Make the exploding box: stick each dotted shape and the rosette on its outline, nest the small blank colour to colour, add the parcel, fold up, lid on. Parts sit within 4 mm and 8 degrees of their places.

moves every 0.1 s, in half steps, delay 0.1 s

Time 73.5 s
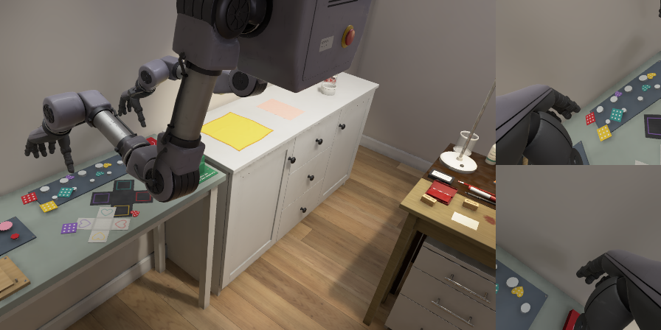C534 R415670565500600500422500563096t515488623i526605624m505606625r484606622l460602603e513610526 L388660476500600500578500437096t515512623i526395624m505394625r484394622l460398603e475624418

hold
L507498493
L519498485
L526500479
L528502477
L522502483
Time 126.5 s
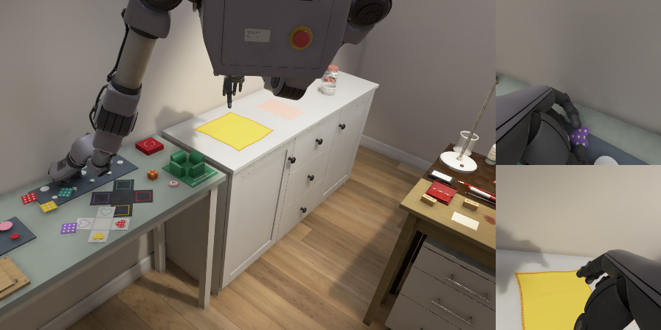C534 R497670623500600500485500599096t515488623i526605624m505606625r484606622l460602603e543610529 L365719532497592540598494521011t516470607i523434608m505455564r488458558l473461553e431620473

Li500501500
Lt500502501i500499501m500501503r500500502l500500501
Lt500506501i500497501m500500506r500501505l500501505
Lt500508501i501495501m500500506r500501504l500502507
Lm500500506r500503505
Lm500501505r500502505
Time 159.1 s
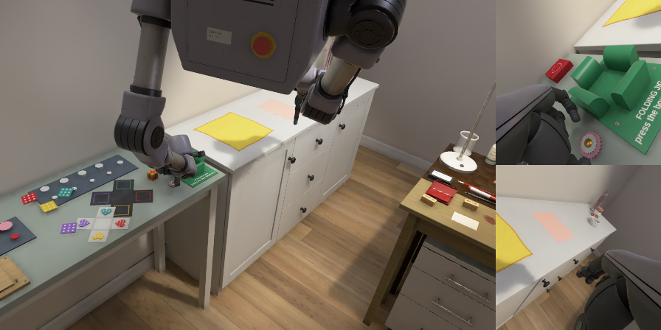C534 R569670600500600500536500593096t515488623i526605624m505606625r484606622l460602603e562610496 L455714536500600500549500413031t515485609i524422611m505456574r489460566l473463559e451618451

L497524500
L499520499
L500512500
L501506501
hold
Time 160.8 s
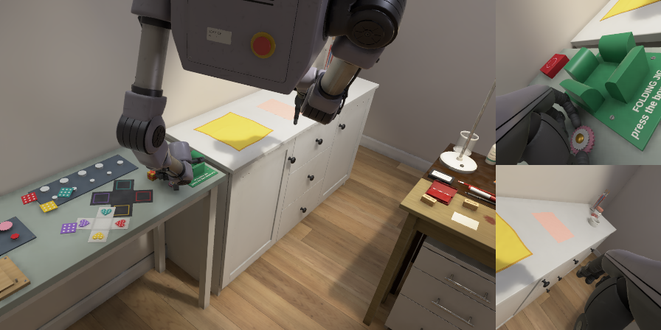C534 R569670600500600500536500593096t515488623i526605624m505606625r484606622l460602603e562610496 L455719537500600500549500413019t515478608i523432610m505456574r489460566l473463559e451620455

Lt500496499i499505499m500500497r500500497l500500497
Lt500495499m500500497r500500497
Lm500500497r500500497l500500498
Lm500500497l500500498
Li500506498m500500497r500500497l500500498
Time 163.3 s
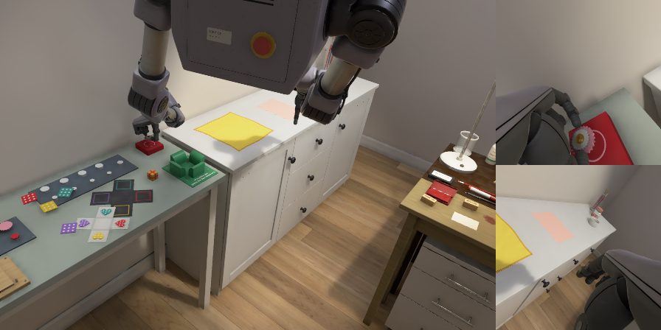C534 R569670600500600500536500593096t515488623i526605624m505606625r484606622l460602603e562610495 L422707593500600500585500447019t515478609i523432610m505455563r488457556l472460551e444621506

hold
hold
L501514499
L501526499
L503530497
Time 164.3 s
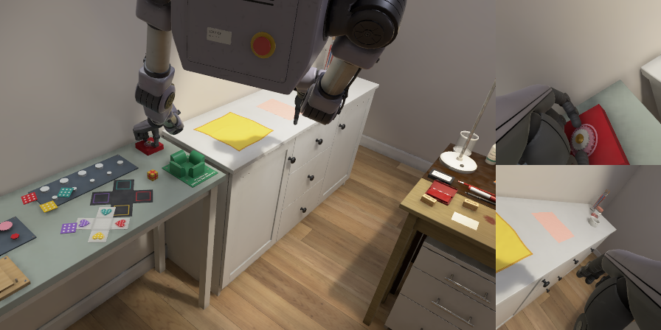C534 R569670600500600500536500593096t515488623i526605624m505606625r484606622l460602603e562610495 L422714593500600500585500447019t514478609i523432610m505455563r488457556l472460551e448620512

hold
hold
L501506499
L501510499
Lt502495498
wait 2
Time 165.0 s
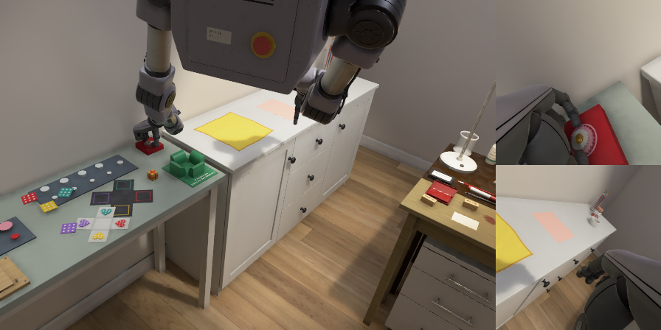C534 R568670600500600500536500593096t515488623i526605624m505606625r484606622l460602603e562610496 L422714593500600500585500447019t514478608i523432609m505455563r488457556l472460551e448620512

L502504496t502497500i500503500
L502500496t500500501i500501500
L500494497t500501500i500499500
L500488497
L500476500t500502500i500498500
L500470500t500505500i500494500m500501505r500502504l500501504
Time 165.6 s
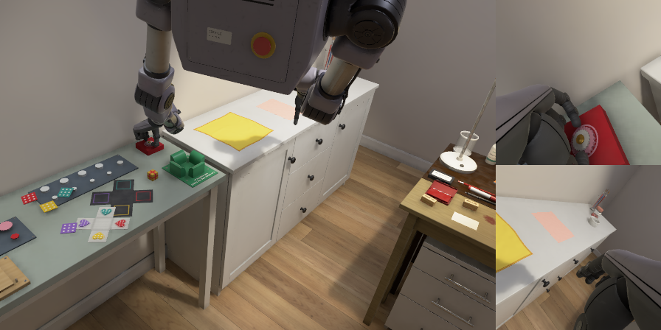C534 R569670600500600500536500593096t515488623i526605624m505606625r484606622l460602603e562610496 L422713593500600500585500447020t515478608i523431609m505455563r488457556l472460551e447621511

L499478499t501508502i501491501m500502507r500501505
Lt501507503i501491503m500502508r500501505l500501504
Lt501504502m500500506r500501506l500501505
Lt500501501m500499504
L500498500t500501502i500498502r500501504l500501504
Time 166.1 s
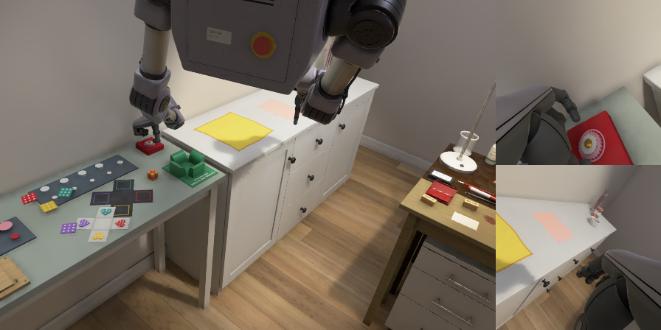C534 R569670600500600500536500593096t515488623i526605624m505606625r484606622l460602603e562610496 L422708593500600500585500447033t515487611i524421612m505457572r488458561l473461555e445621508

L499490493500508500500t500505507i500495507r500501502
L498480480500518500500t500505508i500496508m500500501
L495478459500538500500i500496506
L493484442500554500500
L492490429500568500500t500501501
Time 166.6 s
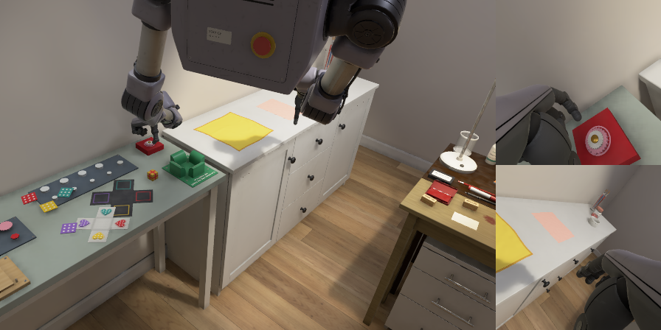C534 R569670600500600500536500593096t515488623i526605624m505606625r484606622l460602603e562610496 L421705589500600500577500436041t515492619i524415620m505456574r489460566l473462559e439622499

L491494422500576500500
L491498419500578500500
L491502419499578499500
L492504420500576497500
L491506422500576497500
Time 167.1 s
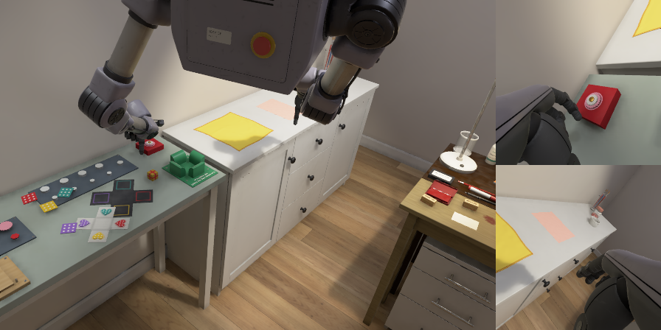C534 R569670600500600500536500593096t515488623i526605624m505606625r484606622l460602603e562610496 L419704569499600499524500403043t515493620i524414621m505456574r489460566l473462559e420615476

L489506426501572499500
L490506436500564500500
L493508439499560499500
L493510439499558499500
L493508439499558499500
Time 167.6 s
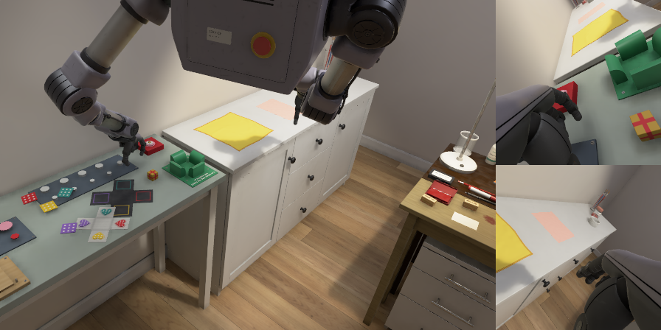C534 R569670600500600500536500593096t515488623i526605624m505606625r484606622l460602603e562610496 L417706552499600500465500406043t515493620i524414621m505456574r489460566l473462559e406604469

L493508436497560500500
L494510437499564499500
L493512436499566499500
L493512436499566499500
L494514443497558497500
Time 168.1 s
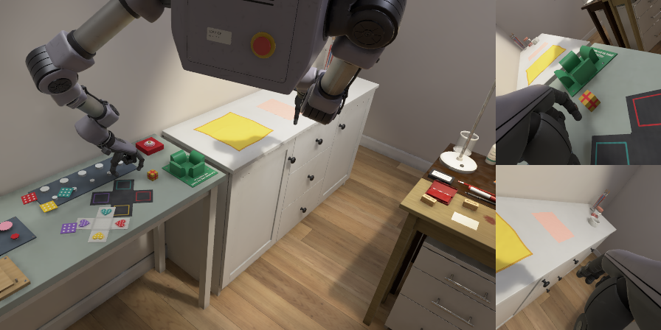C534 R569670600500600500536500593096t515488623i526605624m505606625r484606622l460602603e562610496 L415708535499600501422499438043t515493620i524414621m505456574r489460566l473462559e396594474

L495518459497542497500
L497516476499526499500
L498510489
hold
hold
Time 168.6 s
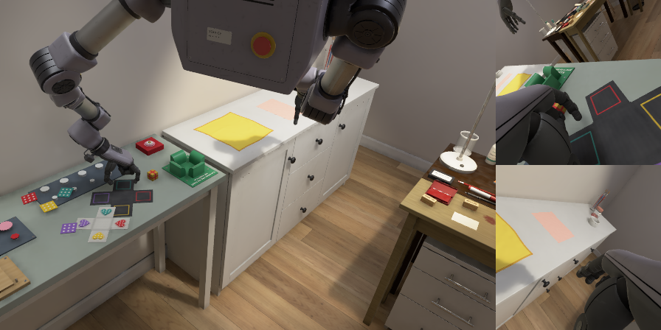C534 R569670600500600500536500593096t515488623i526605624m505606625r484606622l460602603e562610495 L414712526500600501406500466043t515493620i524414621m505456574r489460566l473462559e397596476

hold
L500512500
L500524500
L500528500
L499524501
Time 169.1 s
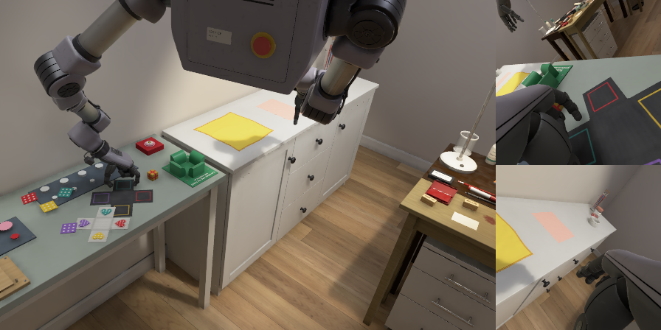C534 R569670600500600500536500593096t515488623i526605624m505606625r484606622l460602603e562610496 L414715526500600500406500466043t515493620i524414621m505456574r489460566l473462559e399598477

L500518500
L501514499
Lt500497496i500504496
Lt500495493i500506493
hold
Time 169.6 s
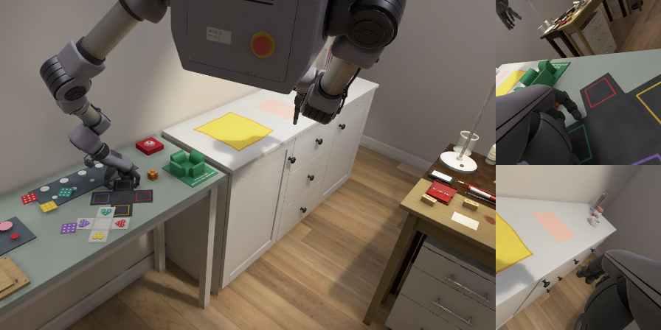C534 R568670600500600500536500593096t515488623i526605624m505606625r484606622l460602603e562610496 L414717526499600500406499466041t516492618i524415618m505456574r489460566l473462559e401601478

L503506500t500495493i500505493
Lt500498501i500504501
Lt500495502i499508501m500500497r500500498l500500498
Lr500500497
Lt500493499i499508498m500500497l500500497
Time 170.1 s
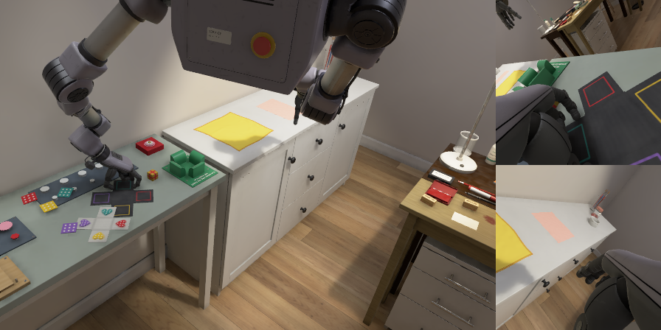C534 R569670600500600500536500593096t515488623i526605624m505606625r484606622l460602603e562610495 L414718526500600500406500466038t515490614i524417615m505456573r489460565l473462558e402602479

Lm500500497r500500497
hold
L500502500m500500497r500500497l500500498
L500500500
L500496500t501494499m500500497r500499497l500500498
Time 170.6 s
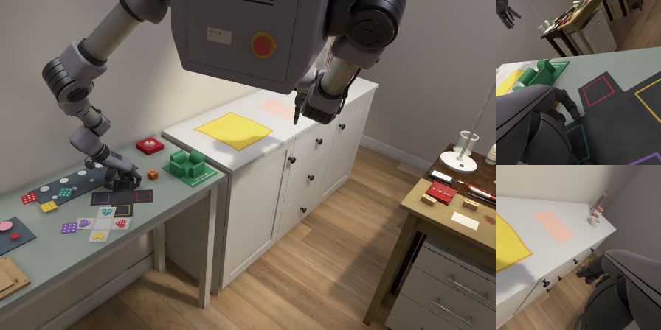C534 R569670600500600500536500593096t515488623i526605624m505606625r484606622l460602603e562610496 L414718526500600500406500466038t515489614i524416614m505456568r489460560l473462555e402602479

L504494502
L513492505m500500497l500499498
L521490508m500499498r500499499
L526486511
L525478510
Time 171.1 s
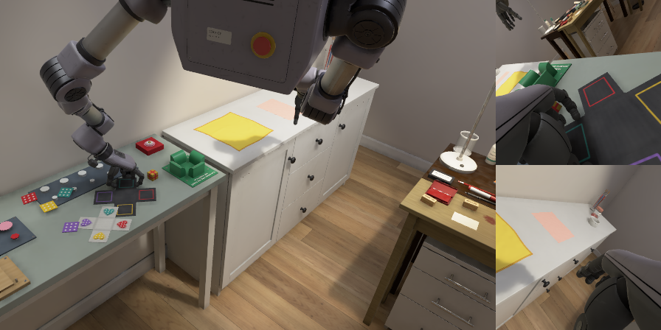C534 R569670600500600500536500593096t515488623i526605624m505606625r484606622l460602603e562610496 L417716527500600500406500466038t515489614i524417614m505456565r488458558l473461553e402601477

L517460506
L507442505
L500426503
L506428503500502500500
L514448509499506499500
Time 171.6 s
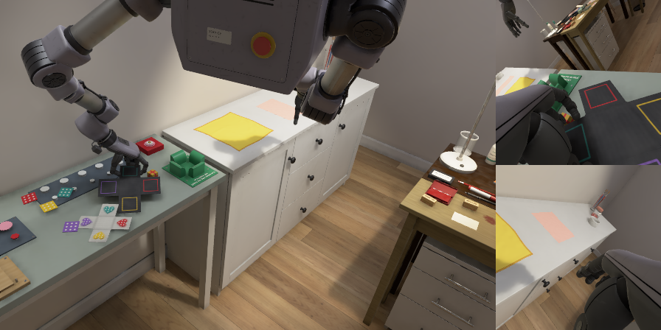C534 R569670600500600500536500593096t515488623i526605624m505606625r484606622l460602603e562610496 L420703528499600500406499466038t515489614i524417614m505455564r488458557l473461553e393592475

L529466523500514497500
L548478540501522499500
L564480555500530500500
L578482564500536500500
L579484569500540500500
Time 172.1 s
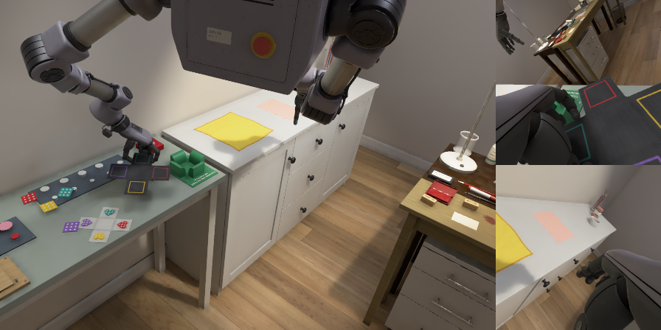C534 R569670600500600500536500593096t515488623i526605624m505606625r484606622l460602603e562610496 L431695537500600500401500484038t515489614i524417614m505455564r488458557l473461553e392590478

L582488569500540500500
L582490569500540500500
L583490570500540500500
L580492570500540500500
L580494570499540501500
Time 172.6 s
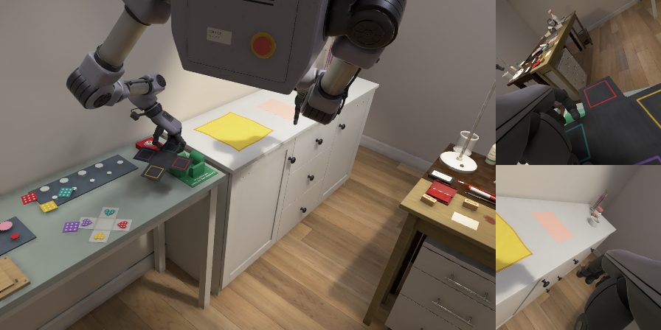C534 R569670600500600500536500593096t515488623i526605624m505606625r484606622l460602603e562610495 L452692555500600500402500520038t515489614i524417614m505455564r488458557l473461553e411610489

L581498567499538501500
L579498566500536500500
L566502554500532500500
L545506537499522501500
L527510521499514501500
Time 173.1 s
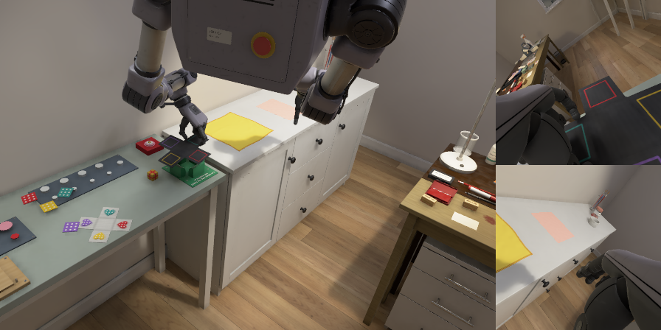C534 R569670600500600500536500593096t515488623i526605624m505606625r484606622l460602603e562610495 L470692571500600500413500549038t515489614i524417614m505455564r488458557l473461553e440620509

L511506509
hold
hold
hold
L499516499
L499530499
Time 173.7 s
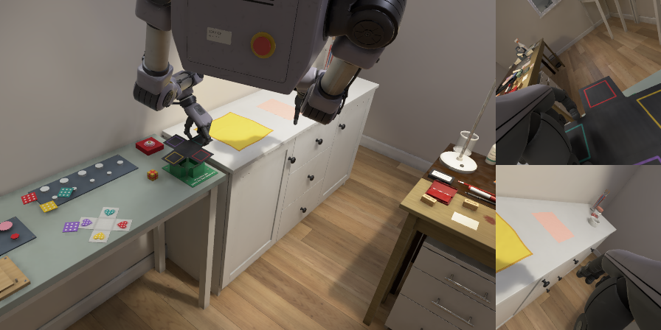C534 R569670600500600500536500593096t515488623i526605624m505606625r484606622l460602603e562610495 L473693573500600499415500552038t515489614i524417614m505455564r488458557l473461553e446620513

L500538500
L501536501
L500534500
L500530500
L499524501
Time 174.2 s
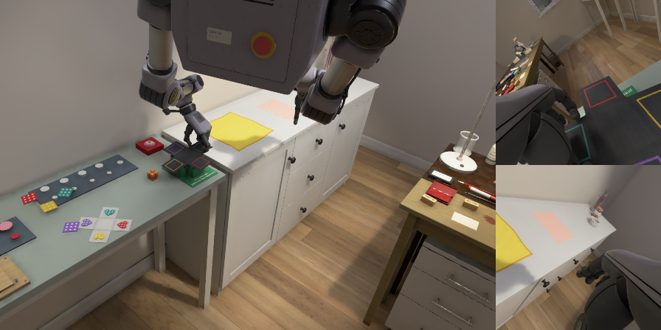C534 R569670600500600500536500593096t515488623i526605624m505606625r484606622l460602603e562610495 L473701572500600499415501552038t515489614i524417614m505455564r488458557l473461553e450619517

L500520500
L500514500
L500508500
L500504500
hold
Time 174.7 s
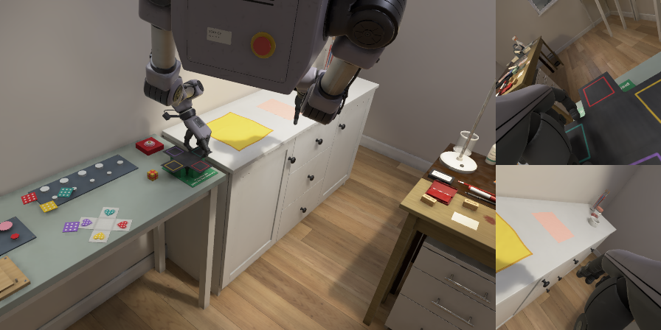C534 R569670600500600500536500593096t515488623i526605624m505606625r484606622l460602603e562610495 L473706573500600499415500552038t515489614i524417614m505455564r488458557l473461553e452618520

hold
hold
Lt501497499i500504499
Lt499500500i500501500
Lt500501501i500499501
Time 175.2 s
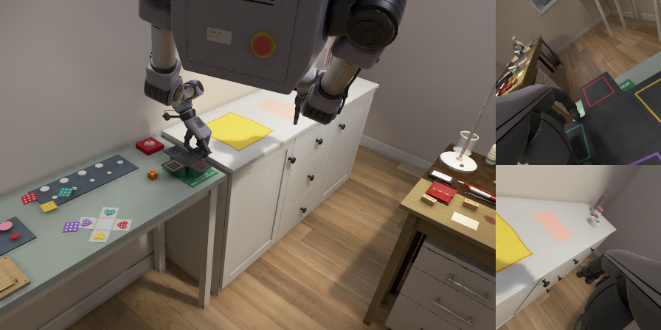C534 R569670600500600500536500593096t515488623i526605624m505606625r484606622l460602603e562610496 L473706572500600499415500552038t516489614i524416614m505455564r488458557l473461553e452618520

Lt500501502i500499502
Lt500502503i500498503
Lt500504505i500497505m500501502r500501502l500500502
Lt500508509i500494509m500501504r500501504l500501503
Lt500509508i500494508m500500506r500501505l500501504
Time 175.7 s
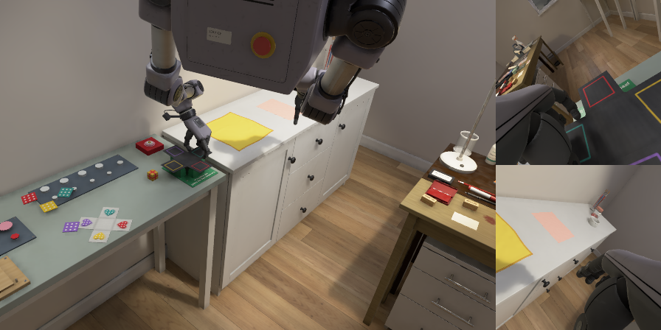C534 R569670600500600500536500593096t515488623i526605624m505606625r484606622l460602603e562610496 L473706572500600499415500552043t515492618i524413619m505456565r488459558l473461554e452618520

Lt500505504i500496505m500500506r500501505l500501504
Lm500500505r500501504l500500503
Lr500500503l500500503
Li500501500m500500502r500500502
L500496500
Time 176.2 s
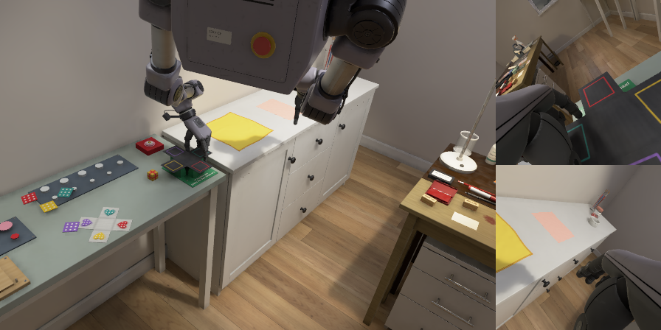C534 R569670600500600500536500593096t515488623i526605624m505606625r484606622l460602603e562610496 L473706572500600499415500552052t515499624i525407626m505456573r489460565l473462559e452618520

L500488500m500500501
L500476500
L499464499
L500466500
L499480499500500500500
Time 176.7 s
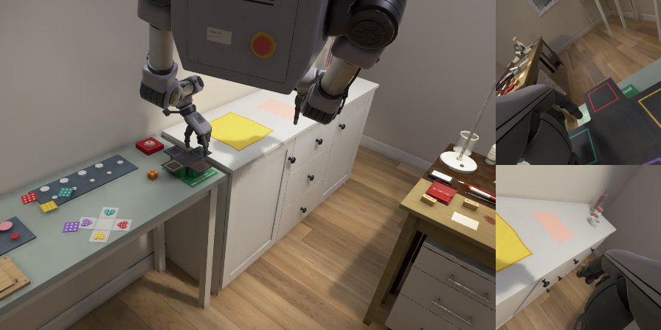C534 R569670600500600500536500593096t515488623i526605624m505606625r484606622l460602603e562610496 L473700572500600500415500552052t515499624i525408626m505456574r489460566l473462560e450619517

hold
L500500500
hold
L493496498503500503500t500496498i500503499
L478490493502502509500t500492493i499506495
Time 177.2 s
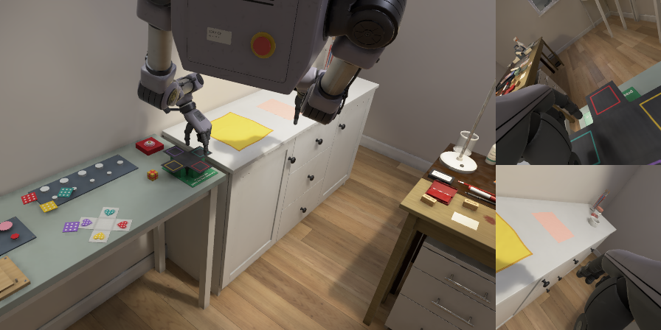C534 R569670600500600500536500593096t515488623i526605624m505606625r484606622l460602603e562610496 L473699572500600500415500552052t515499624i525408626m505456574r489460566l473462560e449619515

L450486484505504517500t500490488i499509490
L419486477507508529500t500491488i499509487
L390488465508512539500t500496493i500503493
L372488460511516544500t500497495i500503494
L366492460511520547500t500497499i500502500m500500499l500500499
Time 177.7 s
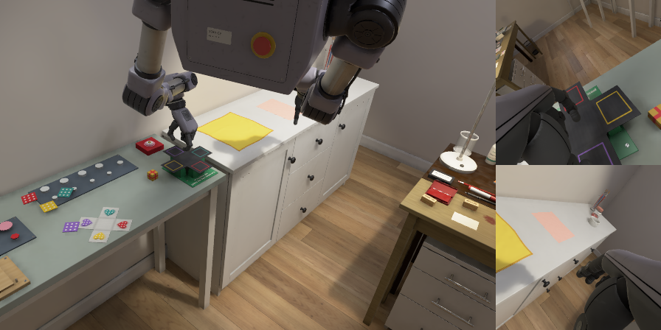C534 R569670600500600500536500593096t515488623i526605624m505606625r484606622l460602603e562610496 L453695567477597507421478557033t515486611i524420613m505456574r489460566l473462560e440620506

L365500459509524549500t500499498i500501498m500500501l500500499
L370504462508526547500i500501498m500500501l500500501
L370508462506530546500i500500498m500500501l500500501
L378508468505534544500
L381510468504536545500
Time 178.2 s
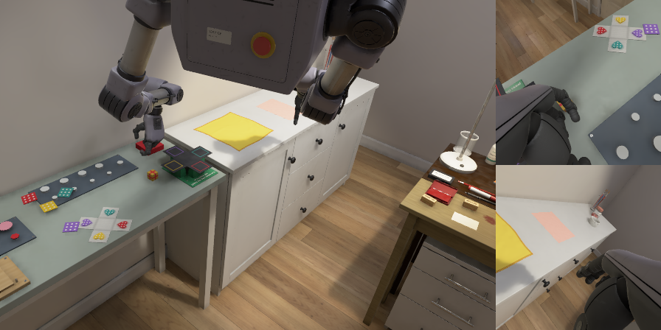C534 R569670600500600500536500593096t515488623i526605624m505606625r484606622l460602603e562610496 L421695559447582521447449567031t515485609i524422610m505456575r489460566l473462560e429619493

L394510473501538543500
L401510474500540541500
L409510480498544540500
L415512481495546539500
L427512483493548539500
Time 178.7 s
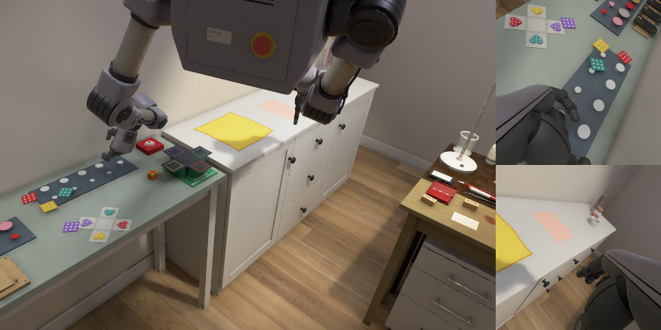C534 R569670600500600500536500593096t515488623i526605624m505606625r484606622l460602603e562610496 L393696553432559543493436577031t515485609i524422610m505456575r489460566l473462560e425618483

L438512486491548538500
L451512488489550535500
L458512490486552535500
L468512489483552535500
L478512488480554532500
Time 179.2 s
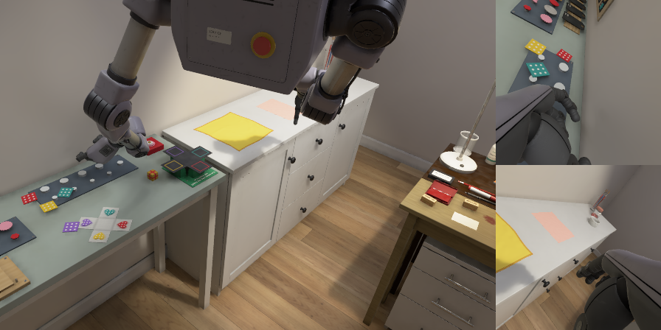C534 R569670600500600500536500593096t515488623i526605624m505606625r484606622l460602603e562610496 L378698551439543567545449573031t515485609i524422610m505456575r489460566l473462560e425617477

L489512488479554530500
L496510484476556530500
L504510480475556529500
L509508478472556528500
L514506471470554527500
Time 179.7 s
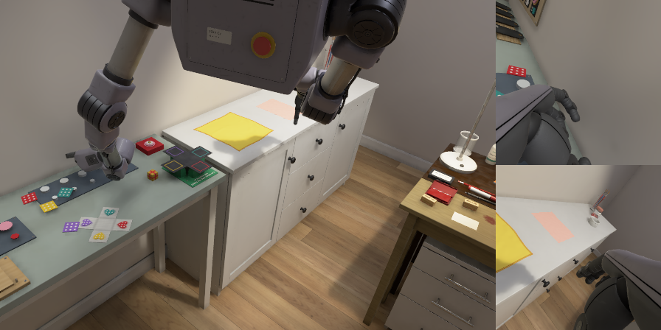C534 R569670600500600500536500593096t515488623i526605624m505606625r484606622l460602603e562610496 L377701548467545583588483545031t515485609i524422610m505456575r489460566l473462560e424616472

L520506465469554526500
L523508457466554525500
L526506452465554524500
L527506443464554522500
L526506430462556524500
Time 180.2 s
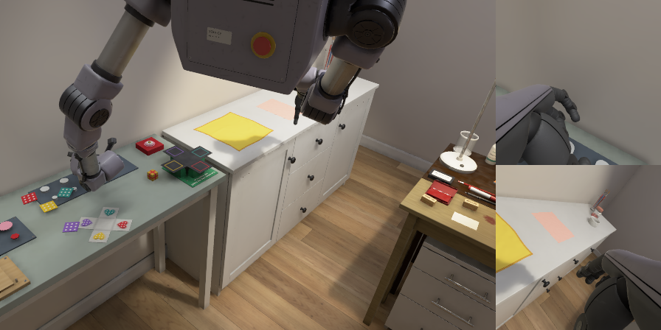C534 R569670600500600500536500593096t515488623i526605624m505606625r484606622l460602603e562610496 L383703537493565576599512499031t515485609i524422610m505456575r489460566l473462560e418610462

L523506422461554522500
L524506413461554522500
L520508403458554522500
L516508393457554521500
L509510383457554521500
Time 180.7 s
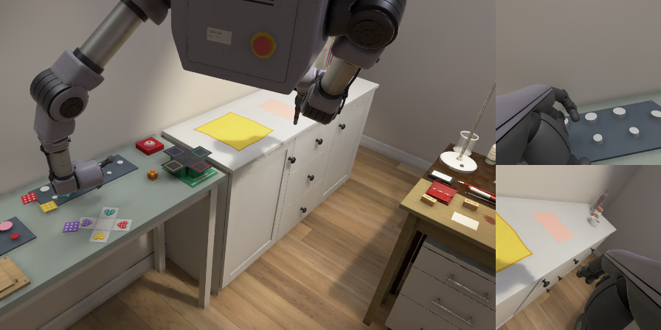C534 R569670600500600500536500593096t515488623i526605624m505606625r484606622l460602603e562610496 L389706517506585552586522453031t515485609i524422610m505456575r489460566l473462560e409599450

L503510376455554519500
L499514371455552519500
L494518372457548518500
L490522395467538514500
L491524425476528509500
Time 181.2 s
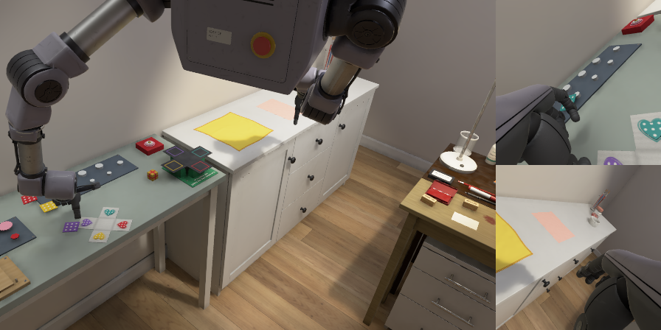C534 R569670600500600500536500593096t515488623i526605624m505606625r484606622l460602603e562610496 L390710481503600509548506413031t515485609i524422610m505456575r489460566l473462560e403587443

L493520460486514505500
L498512486
hold
hold
hold
L500506500502512496500
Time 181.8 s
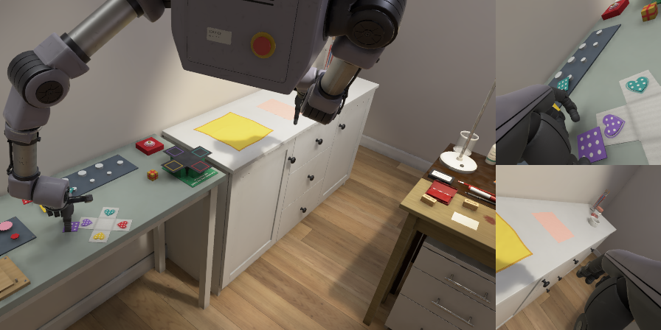C534 R569670600500600500536500593096t515488623i526605624m505606625r484606622l460602603e562610496 L388713473500600500540500408031t515485609i524422610m505456575r489460566l473462560e403587443

L500512500500522492500
L499516501500518492500
L499516501
L500520497
L500522500
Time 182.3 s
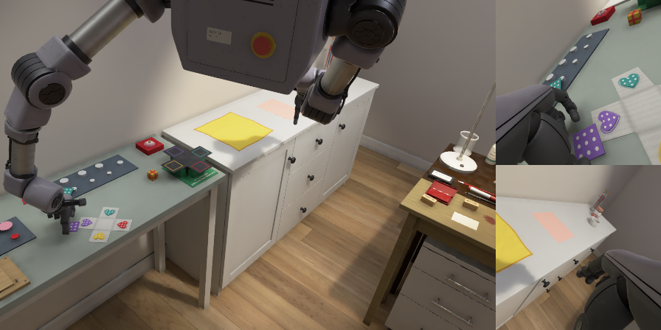C534 R569670600500600500536500593096t515488623i526605624m505606625r484606622l460602603e562610496 L388716473505600501530499405031t515485609i524422610m505456575r489460566l473462560e403590447

L501516501
L500510500
hold
L500502500
Lt500498500i500502500
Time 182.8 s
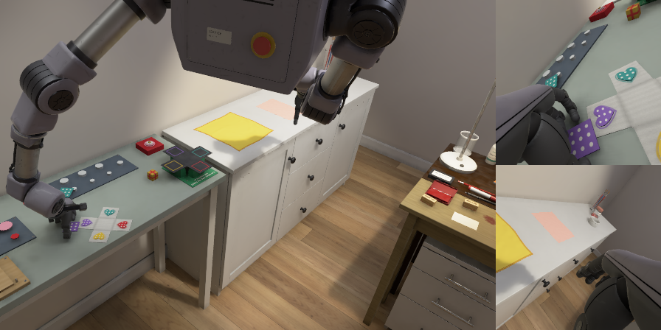C534 R569670600500600500536500593096t515488623i526605624m505606625r484606622l460602603e562610495 L388720473505600501530499405031t515485609i524422610m505456575r489460566l473462560e405594449

Lt500495500i499505500
hold
Li499505500
Lt500495500i499505500
Li499505500
Lt500499500i500501500
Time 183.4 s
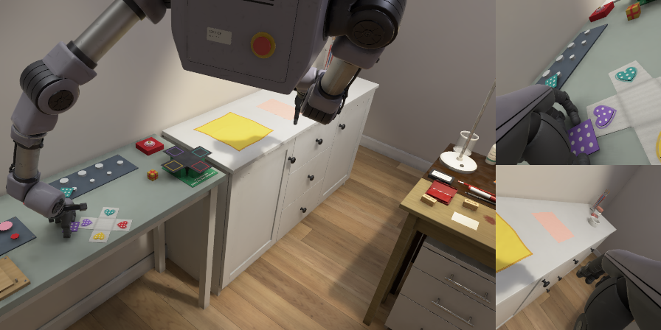C534 R569670600500600500536500593096t515488623i526605624m505606625r484606622l460602603e562610496 L388720473505600501530499405023t515480609i523428610m505456575r489460566l473462560e405594449

Lt501498499i500503499m500500499r500500499l500500499
Lt501497499i500504498m500500497r500500498l500500497
Lt501496499i500505498r500500497
Lm500500497r500500497
Li500505499m500500497l500499498
